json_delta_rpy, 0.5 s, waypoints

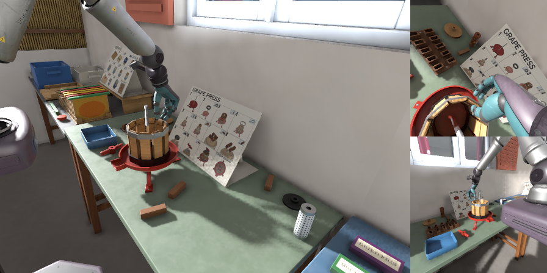R 561 41 209, -28 -10 -96, 90 32 -29, 20, tips 15 29 124, 24 64 125, 7 64 125, -10 40 64, -22 40 57. Base. Camera 160 -727 569, 56 69 -46, 79 -61 5

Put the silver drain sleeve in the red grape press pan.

{"arm": {"position": {"x": 0.2, "y": -5.8, "z": 24.9}, "rotation": {"roll": 0.1, "pitch": -0.2, "yaw": -0.3}, "grip": 0.60, "thumb": {"thumb_x": 0.0, "thumb_y": -18.7, "thumb_z": -0.1}, "index": {"index_x": 0.1, "index_y": 19.0, "index_z": 0.0}, "middle": {"middle_x": 0.0, "middle_y": 19.0, "middle_z": 0.0}, "ring": {"ring_x": 0.0, "ring_y": -0.1, "ring_z": 0.7}, "little": {"little_x": 1.0, "little_y": -1.1, "little_z": 2.7}}, "base": {"forward": -0.2, "left": -0.4, "turn_left": 0.0}}
